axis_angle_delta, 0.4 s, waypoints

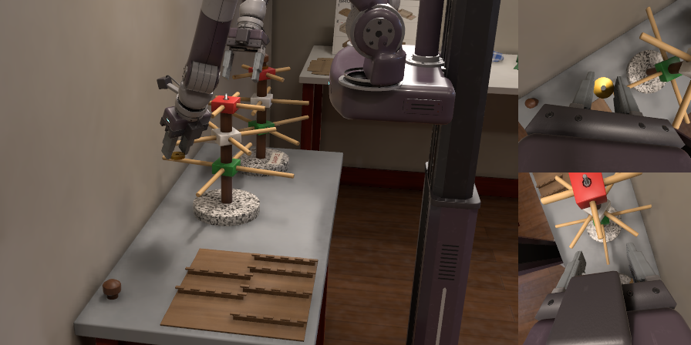R 399 -161 331, 8 50 -86, 99 -17 -1, 72. L 485 166 236, 37 -34 -86, -67 -74 1, 35. Base. Camera 70 1538 763, 15 -91 -38, -99 -17 1

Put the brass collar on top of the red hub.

right position: 0.0 0.0 0.0; rotation: -0.38 -0.68 -0.62 0.1
left position: -3.7 -9.5 11.1; rotation: -0.03 0.00 -1.00 25.7; gripper: 2.5
base: 0.0 0.0 0.0
